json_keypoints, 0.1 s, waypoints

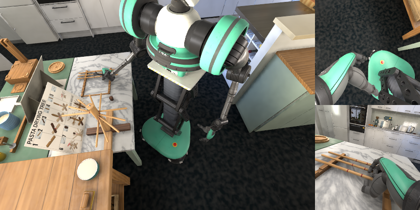R 117 -664 772, 20 -51 -83, -68 -69 26, 12, tips 17 28 106, 17 66 107, 7 44 74, -10 40 66, -21 39 59. L -1 282 657, -5 -69 -72, -48 -62 62, 96, tips 15 12 123, 21 -106 124, 4 -106 125, -13 -107 122, -28 -104 102. Base. Camera 504 307 1718, -40 -35 -85, -62 78 -3
{"right": {"points": [92.8, -602.0, 872.3, 127.9, -652.6, 768.0, 106.2, -674.5, 776.2], "thumb": [17.2, 28.2, 106.5], "index": [17.3, 66.4, 107.4], "middle": [6.6, 43.7, 73.8], "ring": [-10.1, 40.3, 65.9], "little": [-21.1, 39.4, 59.3]}, "left": {"points": [5.5, 364.9, 744.1, -28.9, 246.5, 693.5, 27.1, 317.9, 621.2], "thumb": [15.1, 12.0, 123.1], "index": [21.1, -105.7, 124.2], "middle": [4.0, -106.2, 125.3], "ring": [-12.5, -106.9, 121.6], "little": [-28.1, -104.4, 102.2]}, "base": [0.0, 0.0, 0.000]}

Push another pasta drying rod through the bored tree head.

{"right": {"points": [92.0, -601.9, 870.4, 127.3, -652.7, 766.4, 106.1, -674.1, 774.3], "thumb": [16.7, 28.9, 106.4], "index": [16.9, 66.4, 107.3], "middle": [6.6, 43.7, 73.9], "ring": [-10.2, 40.5, 65.4], "little": [-20.6, 39.4, 58.6]}, "left": {"points": [5.6, 365.2, 744.5, -29.1, 246.8, 694.0, 26.8, 318.1, 621.6], "thumb": [15.0, 12.0, 123.1], "index": [21.1, -105.6, 124.2]}, "base": [0.0, -0.5, 0.000]}
